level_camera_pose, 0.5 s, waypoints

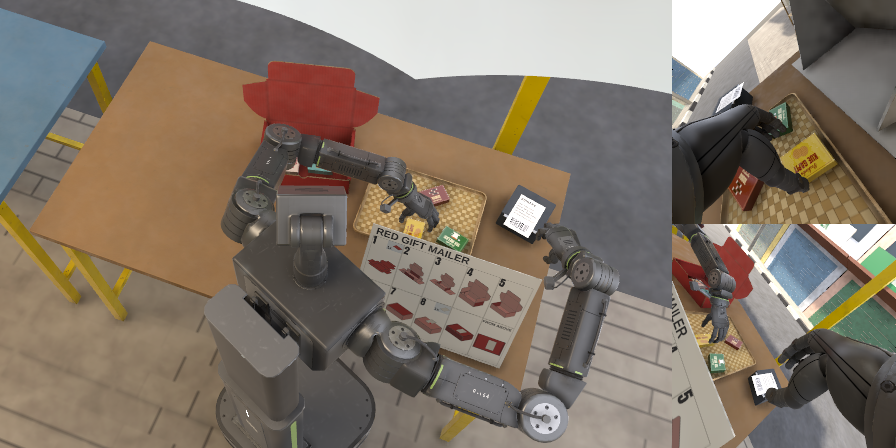R 530 1382 654, -5 97 25, -18 -25 95, 37, tips 12 14 104, 18 64 106, 3 64 105, -11 63 102, -23 66 92. L 291 1665 853, -2 100 -7, -96 0 28, 68, tips 13 1 105, 18 -79 106, 3 -80 105, -10 -80 102, -23 -81 89. Base. Camera 2533, 4 89 45, 100 -4 0
R632845413495597525482475595037t500500500i500500500m500500500r500500500l500500500 L573916463498600493404500528068t500500500i500500500m500500500r500500500l500500500 B500500500

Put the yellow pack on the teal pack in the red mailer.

R632845413495597525482475595038t500501500m500501500 L572929462498600493404500529060t500495500i500504500m500505500r500505500l500502501
